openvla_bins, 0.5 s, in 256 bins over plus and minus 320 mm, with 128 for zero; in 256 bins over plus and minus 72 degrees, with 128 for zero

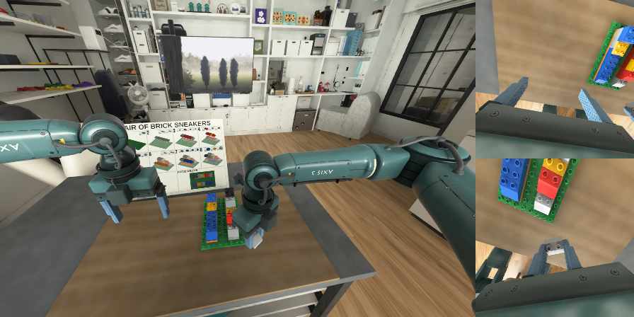R 43 203 409, 0 87 50, 72 -35 60, 31. L -233 135 385, 0 86 51, 99 -7 11, 100. Base. Camera 462, 0 -86 -50

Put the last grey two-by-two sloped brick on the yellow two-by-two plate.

89 103 150 128 172 154 1 121 131 123 128 128 128 255 128 128 128
